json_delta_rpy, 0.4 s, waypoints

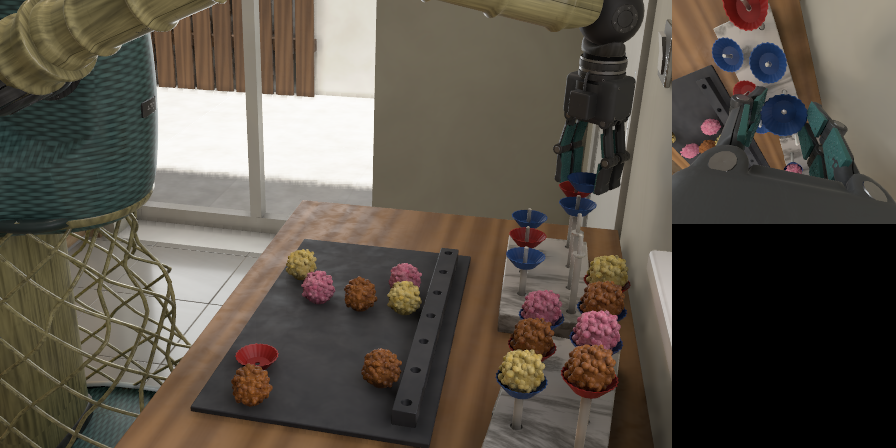R 974 -201 213, 0 1 -100, 79 -61 -1, 53. Base. Camera 841 -1386 627, -18 90 -40, 98 20 0

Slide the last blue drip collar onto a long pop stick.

{"arm": {"position": {"x": -5.4, "y": -13.4, "z": -27.3}, "grip": 0.45}}
